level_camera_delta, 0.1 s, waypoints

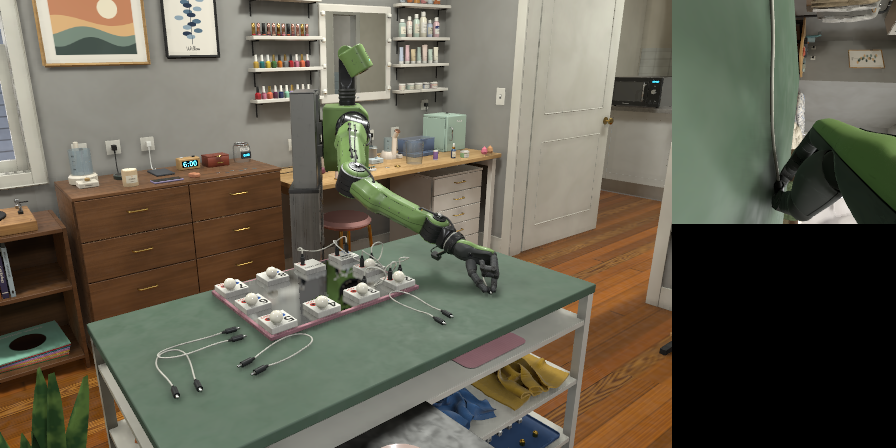R 379 564 1260, 5 56 -82, 100 -9 0, 0, tips 13 36 124, 16 57 126, 6 44 64, -10 42 57. Base. Camera 1415, -1 29 96, 100 2 0

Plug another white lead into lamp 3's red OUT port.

R500490500500501501500t503514496i503485494m500501498r500500500 B500500500
